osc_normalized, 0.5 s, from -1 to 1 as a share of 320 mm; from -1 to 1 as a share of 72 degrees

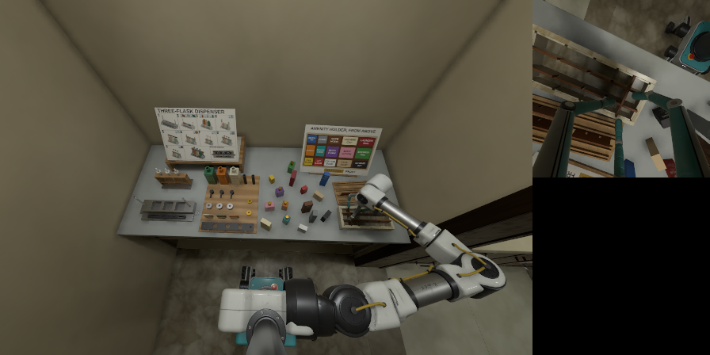R 441 -444 82, -1 0 -100, 10 99 0, 46, tips 0 -20 199, 31 12 202, -32 12 201. Base. Camera 50 -9 1099, 50 2 -87, 3 -100 -1

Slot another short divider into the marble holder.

[0.238, -0.047, 0.015, -0.010, -0.005, -0.698, 0.69, 0.000, 0.000, 0.000, -0.050, -0.009, -0.008, 0.049, -0.010, -0.005, 0.000, 0.000, 0.000]
